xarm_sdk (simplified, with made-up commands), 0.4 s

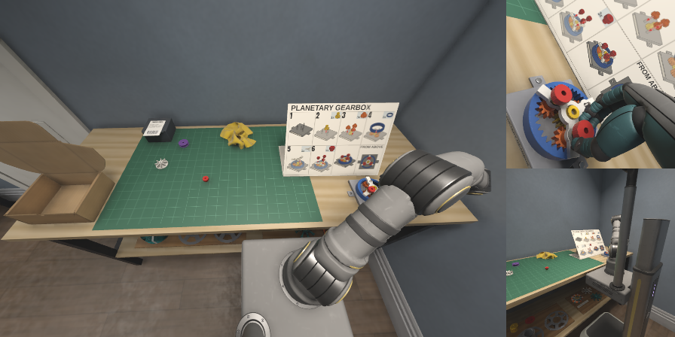R 325 -358 67, 0 -1 -100, 93 37 0, 19, tips 12 23 104, 20 54 105, 6 54 105. Base. Camera 13 155 616, 61 -2 -79, -4 -100 0
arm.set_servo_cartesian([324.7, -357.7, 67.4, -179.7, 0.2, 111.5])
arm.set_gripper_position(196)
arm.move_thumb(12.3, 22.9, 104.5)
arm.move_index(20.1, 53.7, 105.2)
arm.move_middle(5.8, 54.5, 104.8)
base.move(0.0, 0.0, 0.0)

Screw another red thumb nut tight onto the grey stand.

arm.set_servo_cartesian([324.4, -357.1, 66.3, -179.7, 0.1, 57.8])
arm.set_gripper_position(42)
arm.move_thumb(13.8, 33.3, 102.0)
arm.move_index(19.9, 50.9, 103.8)
arm.move_middle(5.6, 50.8, 103.7)
